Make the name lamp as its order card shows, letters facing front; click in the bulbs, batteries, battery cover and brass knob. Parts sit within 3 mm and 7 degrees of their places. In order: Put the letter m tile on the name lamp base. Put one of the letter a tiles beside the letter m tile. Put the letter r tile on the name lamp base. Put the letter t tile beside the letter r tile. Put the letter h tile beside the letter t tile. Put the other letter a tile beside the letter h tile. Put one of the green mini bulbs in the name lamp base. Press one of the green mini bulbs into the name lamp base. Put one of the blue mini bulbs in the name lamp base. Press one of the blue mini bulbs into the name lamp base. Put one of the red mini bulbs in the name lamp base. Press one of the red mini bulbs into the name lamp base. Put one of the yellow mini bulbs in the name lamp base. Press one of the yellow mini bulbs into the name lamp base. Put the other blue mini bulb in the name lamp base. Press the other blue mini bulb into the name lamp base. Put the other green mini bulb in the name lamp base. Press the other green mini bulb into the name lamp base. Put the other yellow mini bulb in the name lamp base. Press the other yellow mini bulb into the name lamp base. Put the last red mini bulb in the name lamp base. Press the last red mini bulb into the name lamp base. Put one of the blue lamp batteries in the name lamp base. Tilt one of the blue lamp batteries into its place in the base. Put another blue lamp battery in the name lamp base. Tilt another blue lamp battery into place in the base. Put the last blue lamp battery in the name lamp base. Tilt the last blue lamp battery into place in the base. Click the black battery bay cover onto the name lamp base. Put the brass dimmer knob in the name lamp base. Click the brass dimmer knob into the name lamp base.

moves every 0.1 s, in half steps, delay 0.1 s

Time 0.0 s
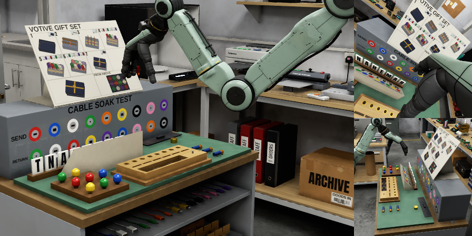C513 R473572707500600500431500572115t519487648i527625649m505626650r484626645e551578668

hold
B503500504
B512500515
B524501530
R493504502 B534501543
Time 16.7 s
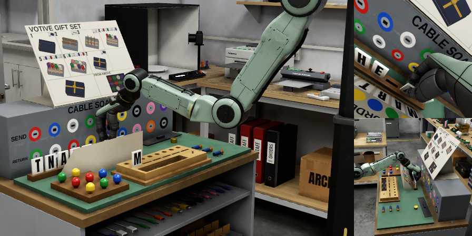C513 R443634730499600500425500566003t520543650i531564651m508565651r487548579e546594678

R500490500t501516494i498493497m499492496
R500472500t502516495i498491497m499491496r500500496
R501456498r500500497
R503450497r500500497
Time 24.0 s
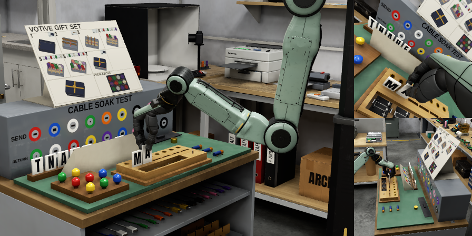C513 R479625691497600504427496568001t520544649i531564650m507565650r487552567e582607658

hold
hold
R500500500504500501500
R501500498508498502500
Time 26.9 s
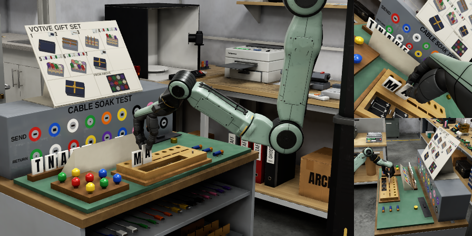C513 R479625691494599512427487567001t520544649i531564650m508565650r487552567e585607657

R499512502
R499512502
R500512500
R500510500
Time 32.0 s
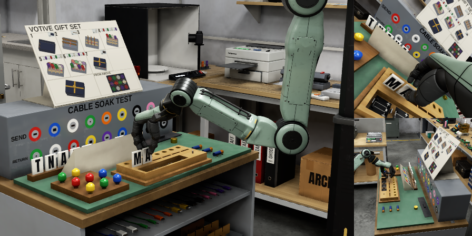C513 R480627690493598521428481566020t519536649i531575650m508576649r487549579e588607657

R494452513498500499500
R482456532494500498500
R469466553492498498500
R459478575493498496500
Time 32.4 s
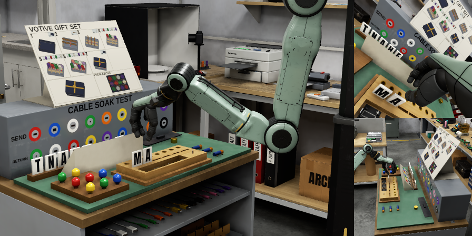C513 R477616695494598518427483567020t519536649i531576650m508576649r487549580e581607658

R450490589491498495500
R446498597489498497500
R448504597489500497500
R448510595490500497500
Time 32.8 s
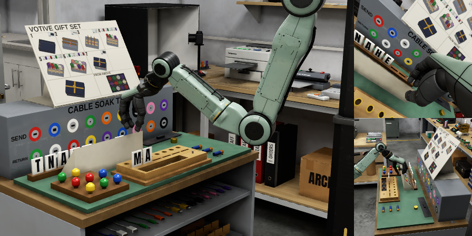C513 R466614715497599510426491566020t519536649i531576650m508576649r487549580e565603665

R449518593490498499500
R452526584492498500500
R459534573492498498500
R471542554
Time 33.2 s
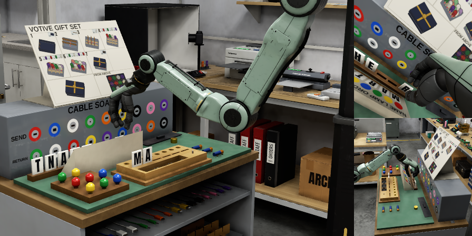C513 R455619734500600502425499566020t519536649i531576650m508576649r487549580e552597678

R482548532498500501500
R490546512
R498540501
R501536496
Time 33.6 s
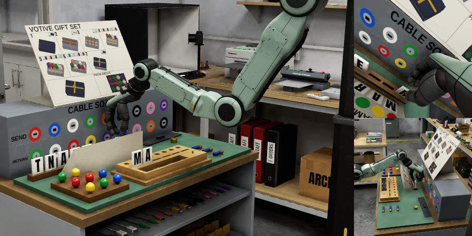C513 R452628740500600499424501565020t519536649i531576650m508576649r487549580e548594683

R501532498
R500520500
hold
hold
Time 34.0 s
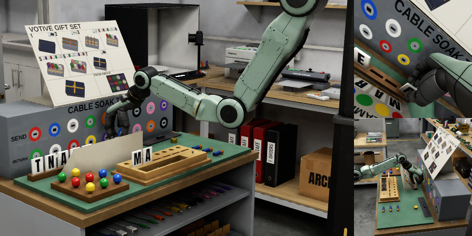C513 R452634740500600500425500566020t519536649i531576650m508576649r487549580e550595682

hold
R501500496
hold
R501500496
R501500498
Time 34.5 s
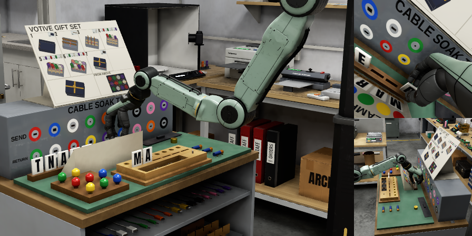C513 R452634740500600500425500566020t519536649i531576650m508576649r487549580e550595681

hold
hold
Rt500504500i500497500m500497500
Rt500506500i500495500m500496500
Rt500506500i500495500m500496500
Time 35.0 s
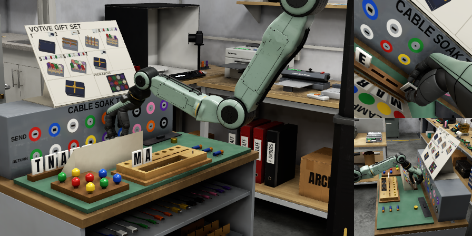C513 R452634740500600500425500566016t519538649i531574650m508574650r487549580e550595681

Rt500505500i500495500m500496500
Rt500505500i500495500m500496500
Rt500505500i500495500m500495500
Rt500505500i500494500m500495500
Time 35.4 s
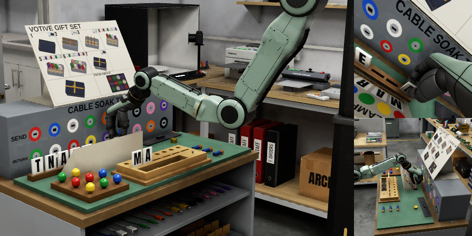C513 R452634740500600500425500566004t520545649i531568650m508569650r487549580e550595681

Rt500500499i500500499m500495500
Rt500507498i499497499m500499499r500500499
Rt501514495i498495498m499497498r500500497
Rt502519493i498492497m499496496r500500496
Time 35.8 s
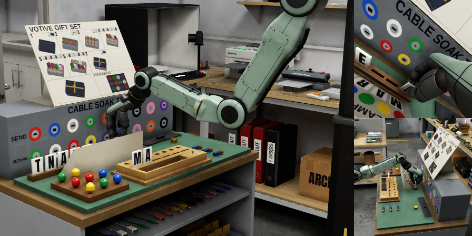C513 R452634740500600500425500566002t520545649i531567650m508567650r487549579e550595681

Rt502517494m499493497
R500488500i498491497m500493497r500500497
R500470500r500500497
R500452500r500500497
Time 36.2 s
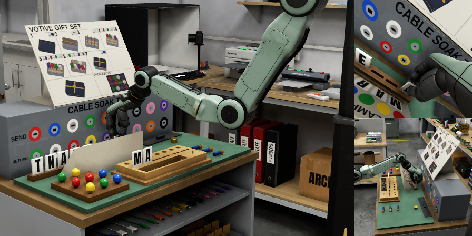C513 R452632740500600500425500566001t519547649i530567650m508567650r487549575e550595681

R502438499r500501497
R506428493r500501497
R510422486500500500500
R519428479r500501497
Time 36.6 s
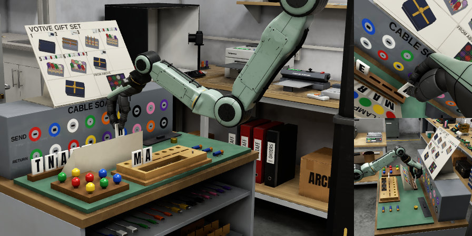C513 R453618739499600500425500566001t519547649i530567650m509568650r487550571e548594682

R529440467500500500500
R538458457
R543474448500500500500t502515495r500501499
R551492440
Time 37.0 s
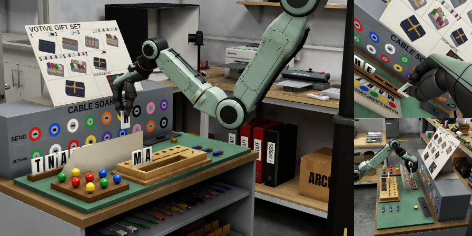C513 R460606731498600501425498566001t519547649i530567650m509568650r487551568e549595680

R558506432500500500500
R564520425
R567530422
R567536424500500500500
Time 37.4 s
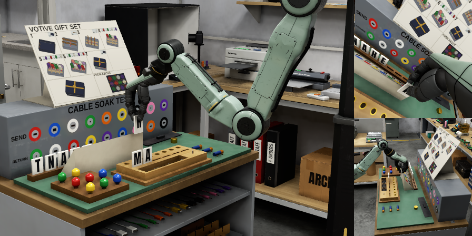C513 R473608716498600501425497566001t519547649i530566650m509567650r487551568e561601671

R564540425
R554544437501498498500
R538548457
R521550477
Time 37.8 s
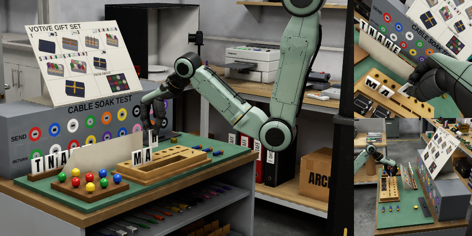C513 R486617701497600503424496565001t519547649i530566650m509567650r487551568e580607661

R507542492
R501528498
R501514498m499492496
hold
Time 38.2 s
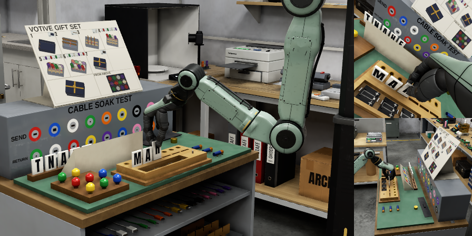C513 R487625699498600502424497565001t519547649i530566650m509567650r487551568e587607658

hold
hold
R502496501499502502500
R502492501499506502500
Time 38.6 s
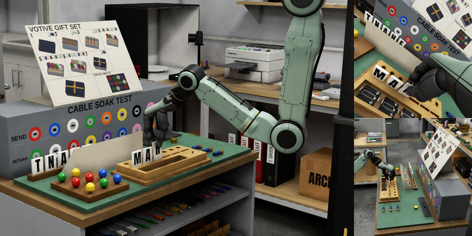C513 R487625699498600502424497565001t519547649i530566650m508567649r487551568e588607658

R502492499499508502500
R501498498
R500506500
R500510500
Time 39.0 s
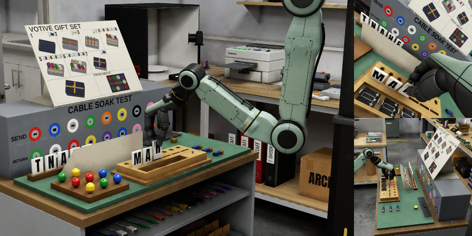C513 R488624699496600502427496568001t519547649i530566650m508567649r487551568e588607658

R500512500
R500512500
R500510500
R502510501
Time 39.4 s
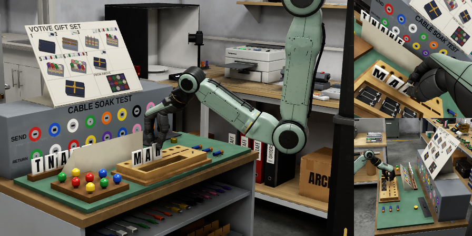C513 R488627699497600502427496568001t519547649i530566650m508567649r487551568e589607657

R502510501
hold
hold
Rt501514496i499492497
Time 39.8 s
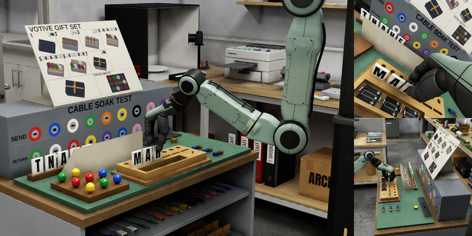C513 R488628699497600502427496568001t519547649i530566650m508567649r487551568e590607657

Rt501507498i500496498m500496498
Rt500500499i499500500m500501500
Rt500499500i499501500
Rm500501500
Ri500501500m500501500
Rt500499500i500502500m500502500
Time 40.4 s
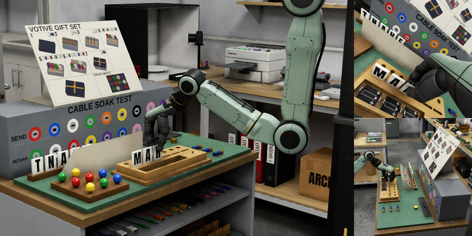C513 R488628699497600502427496568004t519545649i530568650m508569650r487551568e590607657

Rt500495500i500506500m500505500r500499501
Rt500491499i500508499m500508500r500498506
Rt500493500i501506500m500505500r500497508
Rr500498508
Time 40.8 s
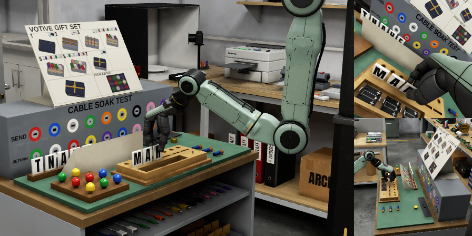C513 R488628699497600502427496568017t519539649i530575650m508575650r487550571e590607657

Rr500500506
Rr500500504
R500488500
R500470500
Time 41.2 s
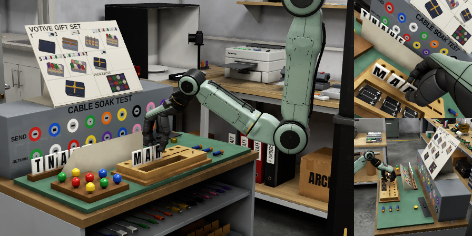C513 R488628699497600502427496568021t519536649i531576650m508576650r487548579e590607657

R494458498
R487454496
R463458491499500502500
R434466482498500501500
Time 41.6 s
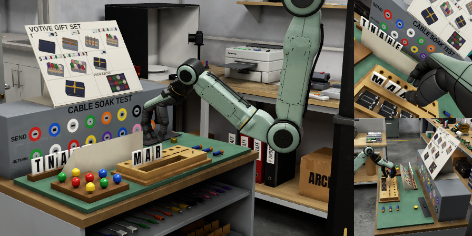C513 R486619698496600502427496568021t519536649i531576650m508576650r487548579e585607659

R413476478496500501500
R401484474495498503500
R397492473495498503500
R399496474495500503500
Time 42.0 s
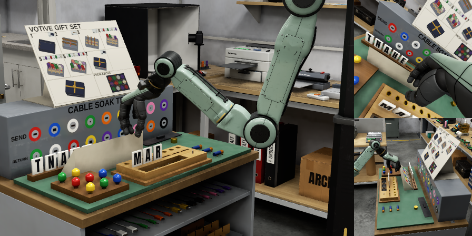C513 R466614693495600499427497568021t519536649i531576650m508576650r487548579e568604662

R399498474494500505500
R397500473494498505500
R397504475496498505500
R397506473496500505500
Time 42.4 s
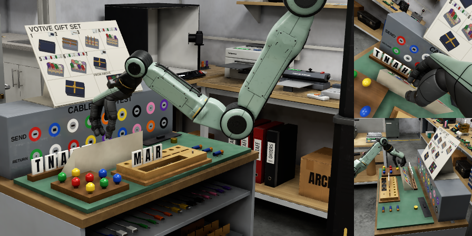C513 R443614687494600495426499568021t519536649i531576650m508576650r487548579e550598662

R397508473494500505500
R399510474494498507500
R403512475496498507500
R406516478496500505500
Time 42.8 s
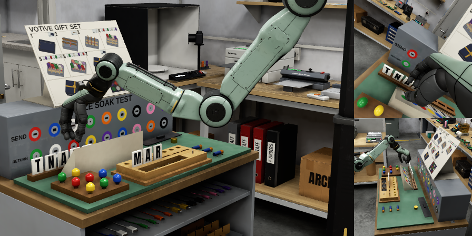C513 R420616681491599491426500567021t519536649i531576650m508576650r487548579e533588662

R412518480494500505500
R422522481
R430526481496500505500
R446532486
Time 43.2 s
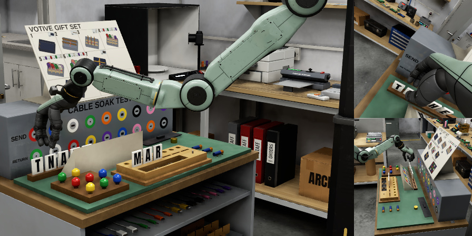C513 R401620676490599488425501567021t519536649i531576650m508576650r487548579e519576661

R462540493
R480542496
R494540498
R502536501
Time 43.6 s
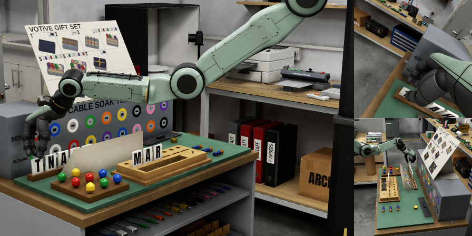C513 R394627674489599487425501567021t519536649i531576650m508576650r487548579e512568660

R501532502
R501522502
hold
hold
